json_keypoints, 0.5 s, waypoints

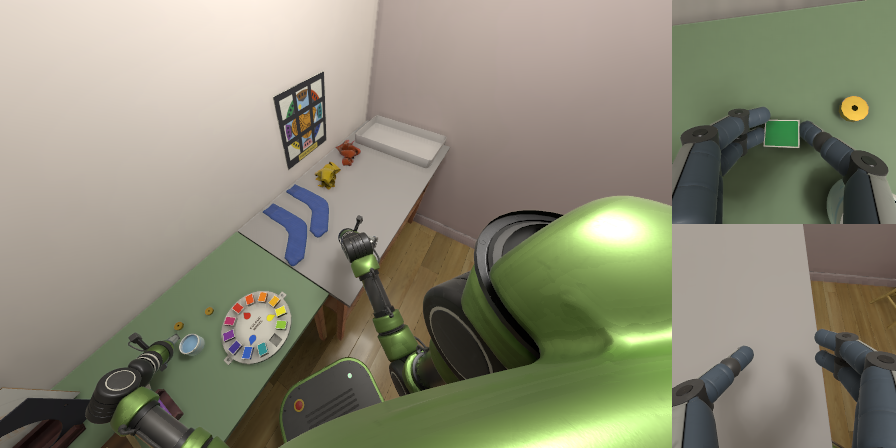R 502 -349 881, 25 -66 -71, -83 -53 19, 60, tips 0 -39 146, 12 38 147, -12 38 147. L 451 419 812, 48 38 -79, 42 -89 -17, 29, tips 0 23 145, 12 -22 146, -12 -24 147. Base. Camera 100 -32 1610, 55 -27 -79, -43 -90 0
{"right": {"points": [471.4, -269.5, 965.8, 534.8, -327.8, 873.3, 469.0, -369.7, 888.7], "thumb": [0.0, -38.9, 145.8], "index": [11.5, 37.5, 146.6], "middle": [-11.5, 38.1, 146.7]}, "left": {"points": [393.1, 373.3, 906.4, 461.3, 397.2, 807.6, 441.0, 440.6, 816.0], "thumb": [0.0, 22.7, 144.9], "index": [11.5, -21.6, 146.0], "middle": [-11.5, -24.4, 146.7]}, "base": [0.0, 0.0, 0.000]}

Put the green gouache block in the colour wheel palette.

{"right": {"points": [471.5, -269.5, 965.7, 534.9, -327.8, 873.2, 469.2, -369.6, 888.7], "thumb": [0.0, -39.1, 145.9], "index": [11.5, 37.2, 146.0], "middle": [-11.5, 38.4, 147.1]}, "left": {"points": [393.9, 373.5, 912.8, 458.7, 404.6, 815.4, 445.1, 433.7, 821.0], "thumb": [0.0, 19.0, 144.1], "index": [11.5, -19.8, 146.1], "middle": [-11.5, -18.9, 145.7]}}
